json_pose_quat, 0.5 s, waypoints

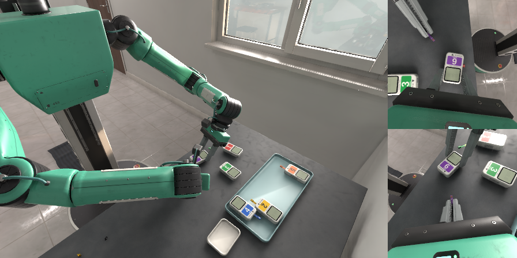R 593 145 16, -37 45 -81, 77 64 0, 5. L 531 264 19, -11 -48 -87, -98 21 0, 44. Camera 902 -140 589, -57 53 -63, 70 72 -2
{"right": {"position": [0.593, 0.145, 0.016], "rotation": [0.279, -0.403, -0.862, -0.132], "gripper": 0.005}, "left": {"position": [0.531, 0.264, 0.019], "rotation": [0.197, 0.608, -0.753, 0.156], "gripper": 0.044}}

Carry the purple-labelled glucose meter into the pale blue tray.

{"right": {"position": [0.595, 0.142, 0.062], "rotation": [0.261, -0.418, -0.859, -0.137], "gripper": 0.000}, "left": {"position": [0.533, 0.265, 0.034], "rotation": [0.195, 0.607, -0.754, 0.159], "gripper": 0.030}}
